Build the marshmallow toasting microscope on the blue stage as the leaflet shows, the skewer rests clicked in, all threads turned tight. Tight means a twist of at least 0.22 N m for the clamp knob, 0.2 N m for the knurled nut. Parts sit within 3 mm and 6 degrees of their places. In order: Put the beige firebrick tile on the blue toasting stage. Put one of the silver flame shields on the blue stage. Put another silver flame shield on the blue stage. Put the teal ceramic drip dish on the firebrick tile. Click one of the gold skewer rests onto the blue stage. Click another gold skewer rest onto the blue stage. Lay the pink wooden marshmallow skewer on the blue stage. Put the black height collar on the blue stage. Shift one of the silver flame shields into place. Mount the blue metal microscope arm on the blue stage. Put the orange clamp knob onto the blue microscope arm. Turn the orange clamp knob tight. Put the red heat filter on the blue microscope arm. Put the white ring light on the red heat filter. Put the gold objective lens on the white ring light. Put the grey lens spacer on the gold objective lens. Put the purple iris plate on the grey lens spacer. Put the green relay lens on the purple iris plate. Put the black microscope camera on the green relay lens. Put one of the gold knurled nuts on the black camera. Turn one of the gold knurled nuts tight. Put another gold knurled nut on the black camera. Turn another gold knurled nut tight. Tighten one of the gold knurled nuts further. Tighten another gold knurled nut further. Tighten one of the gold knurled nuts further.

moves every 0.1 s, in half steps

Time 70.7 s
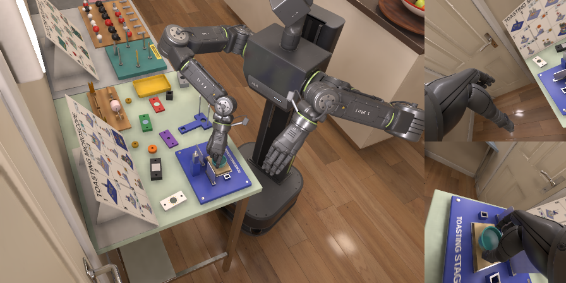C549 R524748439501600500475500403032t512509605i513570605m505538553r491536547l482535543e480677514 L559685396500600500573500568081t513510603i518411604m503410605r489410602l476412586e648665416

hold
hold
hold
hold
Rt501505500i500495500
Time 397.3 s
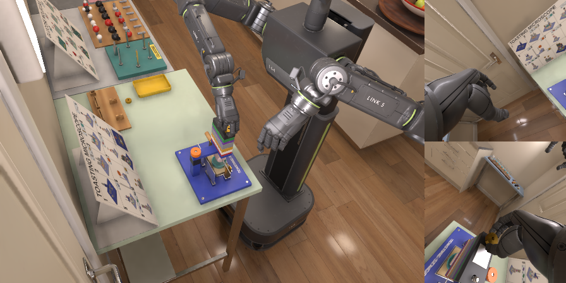C549 R527697432499600501527502404018t513523604i520554605m505554605r492534551l483533547e492631518 L547654382500600500584500554033t513492605i512430605m505463562r491466556l482467550e637636384

R501498506498624499500i498492498r500500498l500500498e579396472
R500498504497628501500e554450459
R500496504497632501500r500500498l500500498
R500496504496636502500
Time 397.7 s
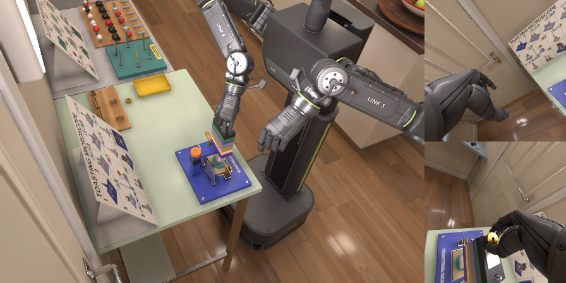C549 R527697432501600502459502409019t513524604i520555605m505555605r492534549l482533544e503618513 L547654381500600500584500554033t513492605i512430605m505463562r491466556l482467550e637636384

R501496503496638502500
R501498503498638503500r499501499l500501499
R501498503498638503500e556518408
R501498503500612504500
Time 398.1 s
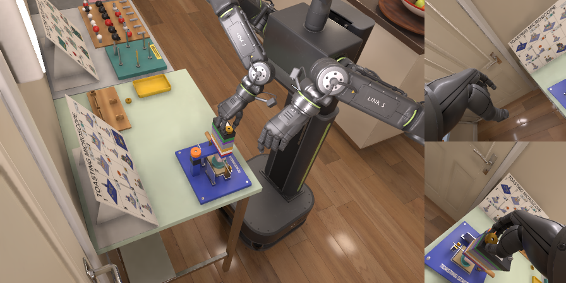C549 R527697432501600500408501461019t513523604i520554605m505554605r491535548l482534543e513616500 L547654381500600500584500554033t513492605i512430605m505463562r491466556l482468550e637636384

R502498504501570503500
Rt502515496m500495498r500501499l500501499
Rt502513497i499494499m500496499
Rt502511498r500501499
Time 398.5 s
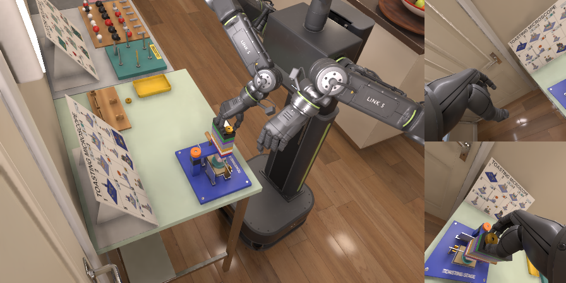C549 R527697432500600500402500482019t513523604i520555606m505554605r491535547l482535542e516619494 L547654381500600500584500554033t513492605i512430605m505463562r491466556l482467550e637636384

Rt502511497i499494498
Rt502510497m500496498
Rt501505499i499497499m500498499
Rt499500500i500500501m500500499
R501498503500474500500t500499500i500501500m500501500
